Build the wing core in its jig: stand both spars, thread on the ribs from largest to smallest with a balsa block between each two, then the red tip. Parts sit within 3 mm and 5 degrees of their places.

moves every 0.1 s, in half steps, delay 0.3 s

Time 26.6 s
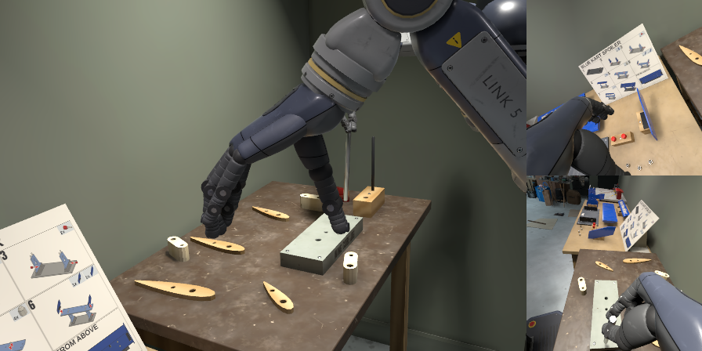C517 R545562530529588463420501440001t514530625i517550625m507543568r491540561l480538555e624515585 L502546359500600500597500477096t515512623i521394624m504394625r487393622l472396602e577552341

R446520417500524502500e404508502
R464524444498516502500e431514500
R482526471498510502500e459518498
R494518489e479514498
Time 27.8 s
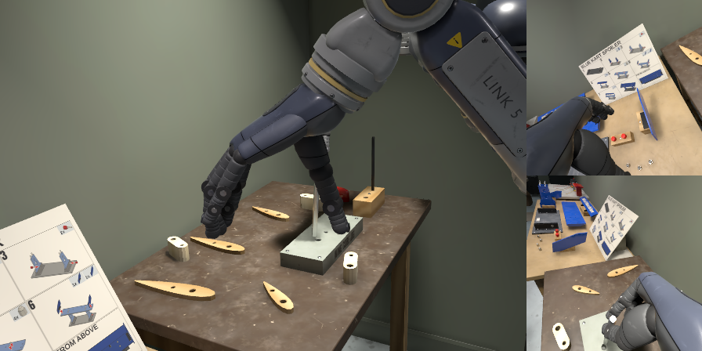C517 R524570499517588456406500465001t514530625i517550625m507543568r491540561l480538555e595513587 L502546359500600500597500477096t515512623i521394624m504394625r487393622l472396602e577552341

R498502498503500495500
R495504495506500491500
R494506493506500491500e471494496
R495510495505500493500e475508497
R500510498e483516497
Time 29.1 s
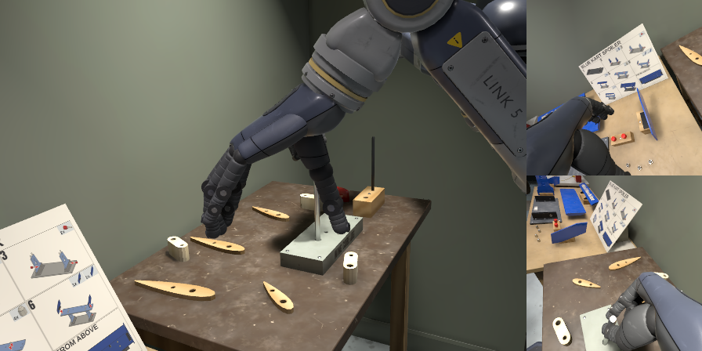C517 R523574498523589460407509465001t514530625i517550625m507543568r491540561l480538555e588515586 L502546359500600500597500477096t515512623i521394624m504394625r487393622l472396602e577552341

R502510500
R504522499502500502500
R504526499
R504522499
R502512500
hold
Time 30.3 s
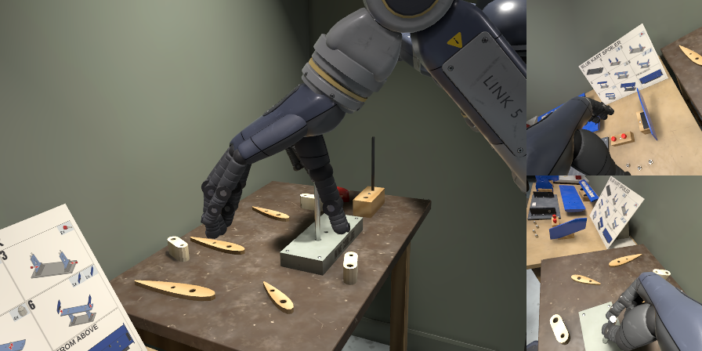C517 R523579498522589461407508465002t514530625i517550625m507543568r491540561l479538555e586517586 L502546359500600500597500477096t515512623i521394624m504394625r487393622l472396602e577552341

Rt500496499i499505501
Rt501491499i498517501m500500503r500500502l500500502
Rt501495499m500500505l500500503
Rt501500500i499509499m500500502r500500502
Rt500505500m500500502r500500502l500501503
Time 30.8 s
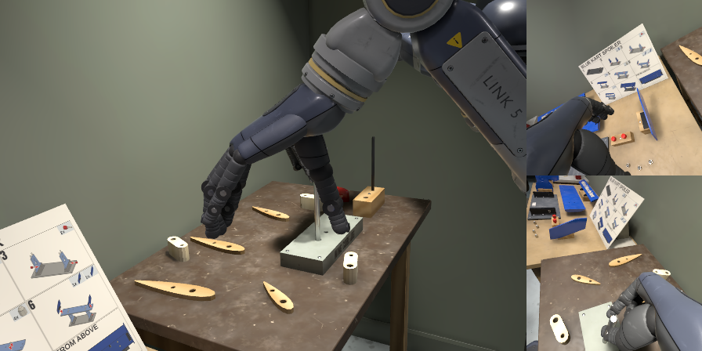C517 R523579498522589461407508465007t514526625i516553626m507543568r491540561l480538555e587517586 L502546359500600500597500477096t515512623i521394624m504394625r487393622l472396602e577552341

Rt500506500m500500502r500500502
Rt500504500
Rm500500502r499500502
hold
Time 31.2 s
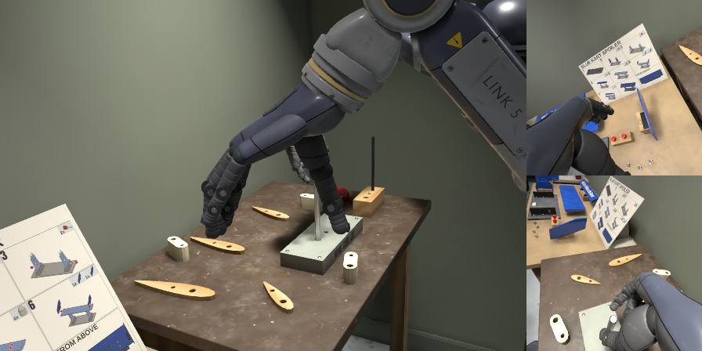C517 R523579498522589461407508465016t515523624i515566626m507543571r491540563l479538558e587517586 L502546359500600500597500477096t515512623i521394624m504394625r487393622l472396602e577552341

hold
R499478506t500493500i500507500
R501454516
R519442543500494500500e553496509
R539444569498486502500e589514514
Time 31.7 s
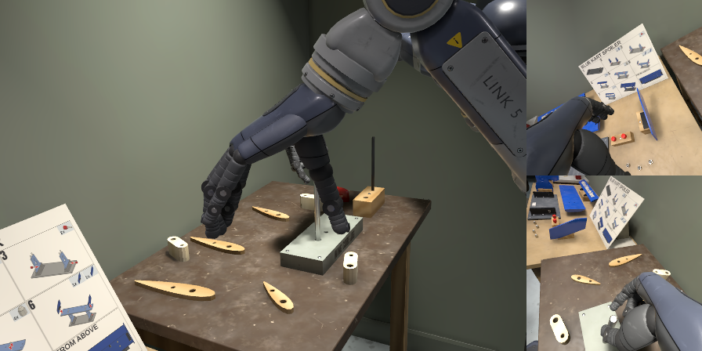C517 R523579498522589461407508465012t515527624i515566626m507543574r490540566l479539559e587517586 L502546359500600500597500477096t515512623i521394624m504394625r487393622l472396602e577552341

R558458590496482503500e606542510
R570476602496478503500e611554501
R575486607496476503500e605548492
R575490605496474501500e589542485
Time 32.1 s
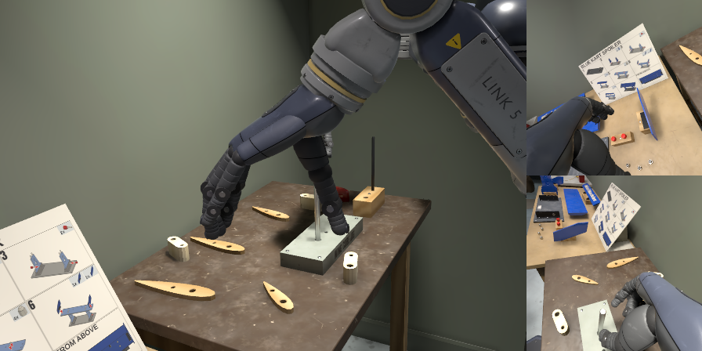C517 R526568507523590462408508461022t515521624i515573626m507543574r490540566l479539559e598517588 L502546359500600500597500477096t515512623i521394624m504394625r487393622l472396602e577552341

R575490605496474501500e576530482
R577492604496474501500e563520481
R577492604496474501500e545516482
R577494604498476500500e534508485
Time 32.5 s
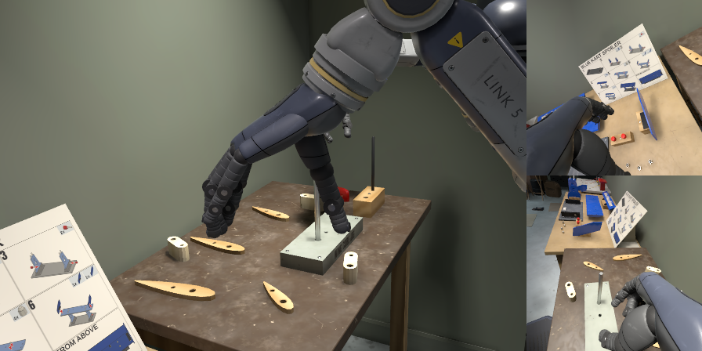C517 R544564532528589464417504444023t515520624i515573626m507543574r490540566l479539559e626529586 L502546359500600500597500477096t515512623i521394624m504394625r487393622l472396602e577552341

R575502603498476500500e526506488
R569512596498476500500e513502495
R548526565498484498500
R526534535500490498500
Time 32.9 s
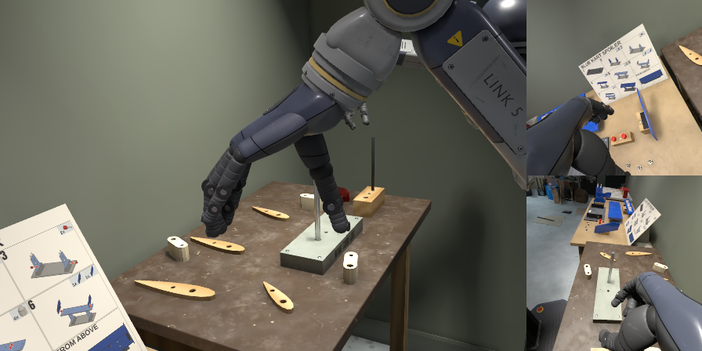C517 R558562553532589467427501432023t515520624i515573626m507543574r490540566l479539559e634531583 L502546359500600500597500477096t515512623i521394624m504394625r487393622l472396602e577551341

R511526514
R505510503
hold
hold
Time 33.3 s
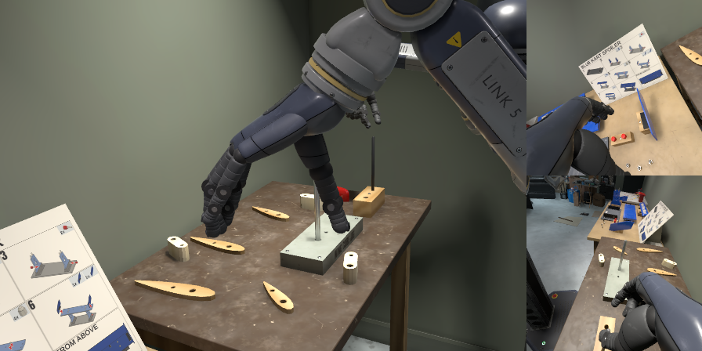C517 R569567568536588469436499424023t515520624i515573626m507543574r490540566l479539559e636534581 L502546359500600500597500477096t515512623i521394624m504394625r487393622l472396602e576552341

hold
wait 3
R504514497t500505500i500494500
R504532497
R502540500t500505500i500494500e501518496
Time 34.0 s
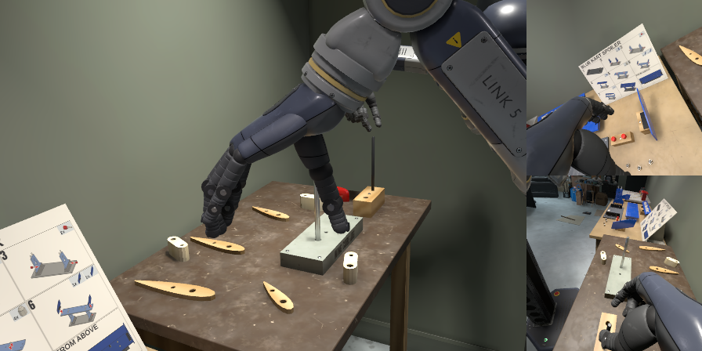C517 R569568568536588470436500423023t515520624i515573626m507543574r490540566l479539559e636534581 L502546359500600500597500477096t515512623i521394624m504394625r487393622l472396602e576552341

R502540502t500504500i500494500e501514496
R502532502t500504500i501494500
R502524500t500504500i501494500
Rt500504500i501494500
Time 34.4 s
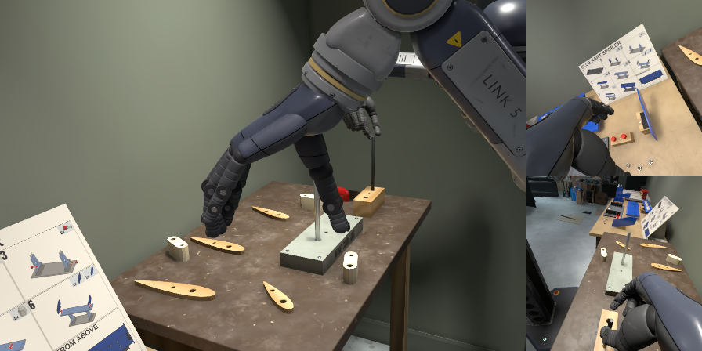C517 R569575568536588470436500423014t515526624i515567626m507543574r490540566l479539559e636537581 L502545359500600500597500477096t515512623i521394624m504394625r487393622l472396602e576552341

R502502500t500504500i500494500
Rt499504500i500494500
Rt499504500i500494500
Rt500505500i501494499
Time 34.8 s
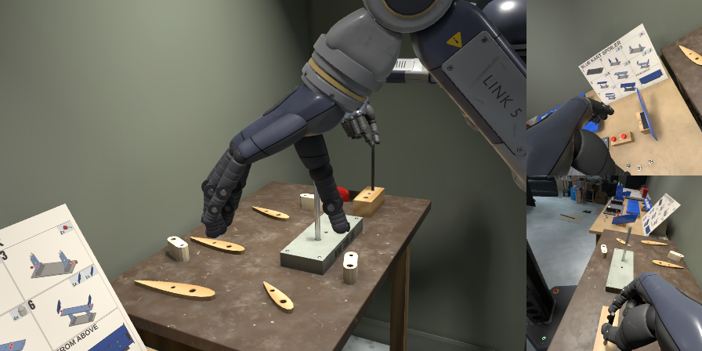C517 R569580568536588470436500423006t515530624i516559626m507543574r490540566l479539559e636540580 L502546359500600500597500477096t515512623i521394624m504394625r487393622l472396602e577552341

Rt500505500
Rt501502499i501496499
Rt501506498i501493498m500500499r500501499l500500499
Rt501510497i502488496m500500497r500500497l500500497
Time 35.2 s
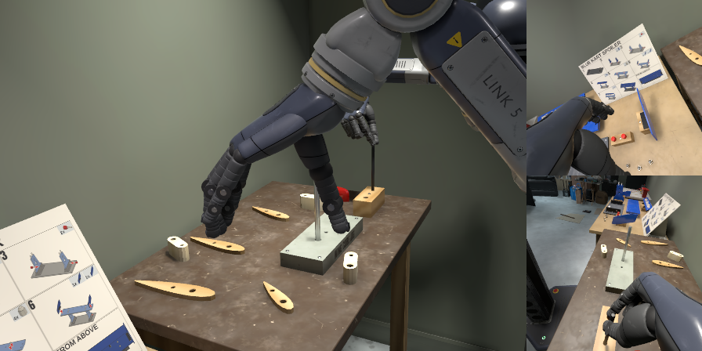C517 R569580568536588470436500423000t515535625i516553626m507543574r490540566l479539559e636540580 L502546359500600500597500477096t515512623i521394624m504394625r487393622l472396602e577552341

Rt501510497l501500497
Rt500506498m500500497r500500497
Rt500503499i500497499m500500497r500500497l501501498
Rm500500497l500500498
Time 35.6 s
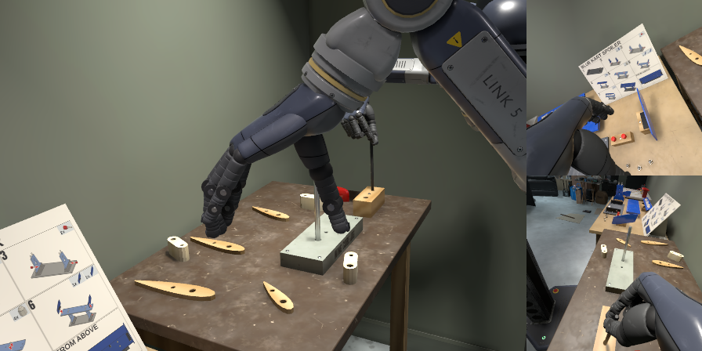C517 R569580568536588470436500423000t515538624i517548625m507543572r490540564l479539558e636540580 L502546359500600500597500477096t515512623i521394624m504394625r487393622l472396602e577552341

Rt500503499m500500497r500501498l500501498
hold
Rt500504499i501495498m500501499
Rr500501499
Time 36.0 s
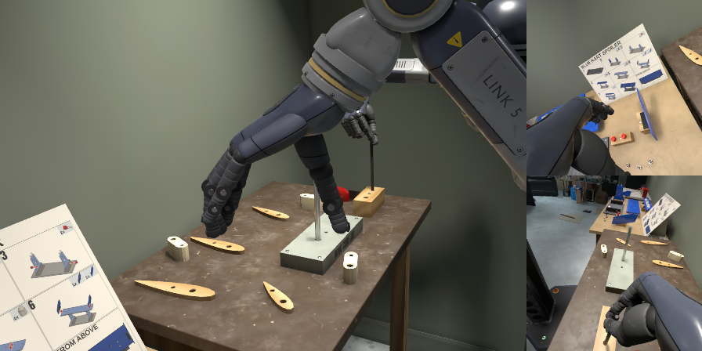C517 R569580568536588470436500423000t515538624i517549625m507543568r490540561l479540555e636540580 L502546359500600500597500477096t515512623i521394624m504394625r487393622l472396602e577552341

hold
hold
Rl501499500
hold
Rl501499500
Rl501499500
hold
Rl501499500
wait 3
Rt500493501i498515501m499499507r500499505l500500503
Rt500489500i498519501
Ri498516501l500500503
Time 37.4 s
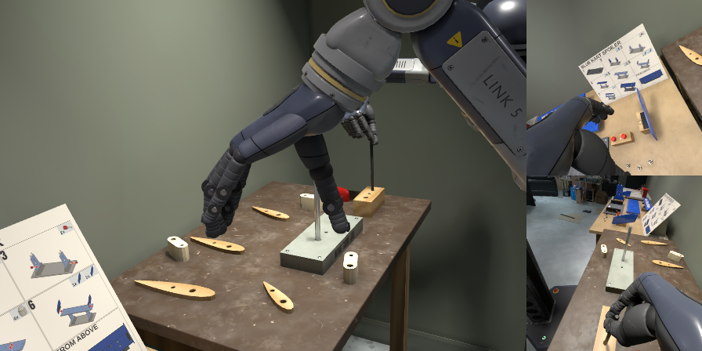C517 R569580568536588470436500423000t515538624i517548624m507544567r490541559l480538554e636540580 L502546359500600500597500477096t515512623i521394624m504394625r487393622l472396602e577552341

Rt500495500r500500502
Rr500500502l500500501
hold
Rl500501501
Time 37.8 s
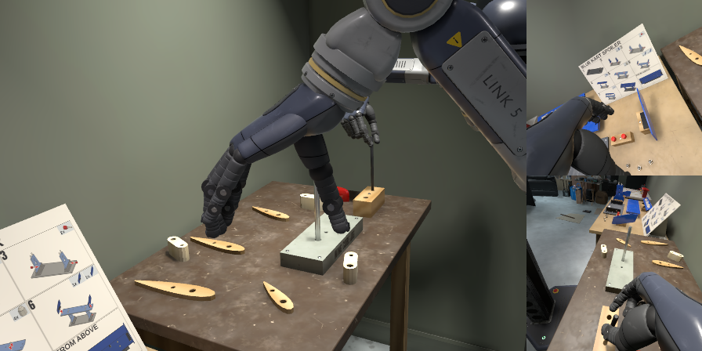C517 R569580568536588470436500423011t515528624i515565626m506543574r490540564l479538557e636540580 L502546359500600500597500477096t515512623i521394624m504394625r487393622l472396602e577552341

hold
Rl500501501
hold
hold
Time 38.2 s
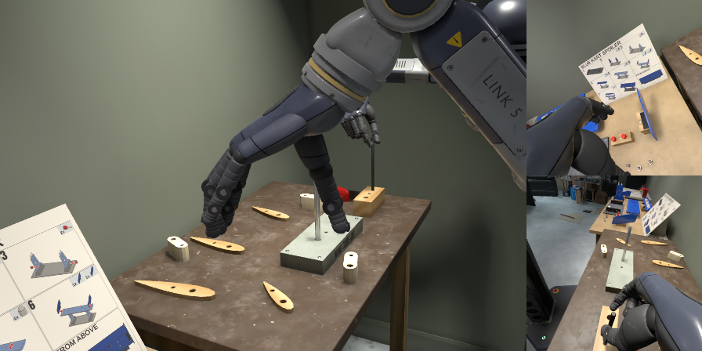C517 R569580568536588470436500423012t515527624i515566626m506543574r490540566l479539559e636540580 L502546359500600500597500477096t515512623i521394624m504394625r487393622l472396602e577552341

R500500500
R498500502
hold
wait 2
Rt500505500i500494500
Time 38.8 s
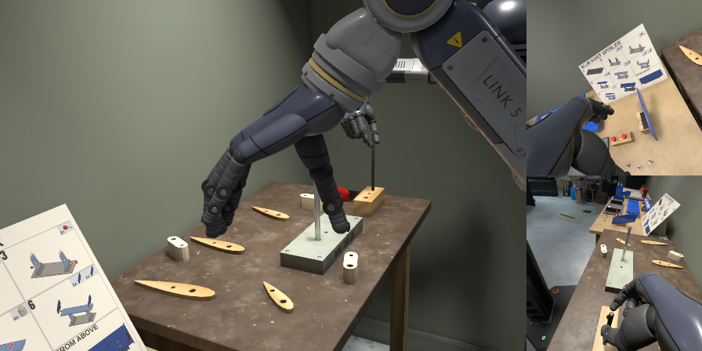C517 R569580568536588470436500423012t515527624i515566626m506543574r490540566l479539559e636540581 L502546359500600500597500477096t515512623i521394624m504394625r487393622l472396602e577552341

hold
Rt500505500i501493500
Rt500504500i501494500
Rt500504500i501494500
Rt500504500i501494500
